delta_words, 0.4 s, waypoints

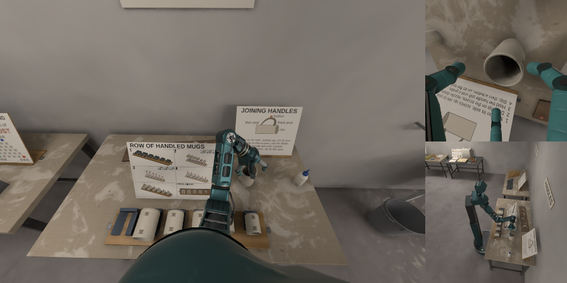R 181 614 400, 30 93 20, -87 18 46, 110, tips 0 -63 152, 55 32 152, -55 32 152. Base. Head -16 48. Camera 766, 0 74 67, 100 0 0

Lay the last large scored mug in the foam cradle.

R left 2 down 17 near 3 ccw 2 close 11t500507500i494497500m506497500 B500500500 E501500
